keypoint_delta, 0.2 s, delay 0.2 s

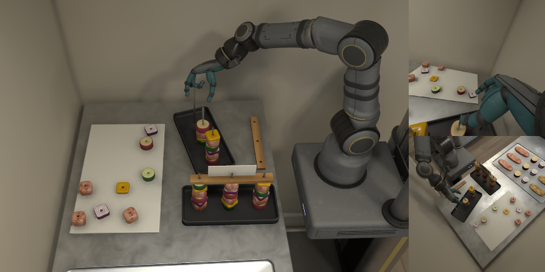R -9 871 926, -17 86 -47, -94 0 35, 34, tips 12 7 104, 13 71 105, 5 37 62. Base. Camera 1055, 1 75 66, 100 -1 0

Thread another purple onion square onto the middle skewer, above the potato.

R465500520457500502470500542t500500500i500500500m500500500 B500500500
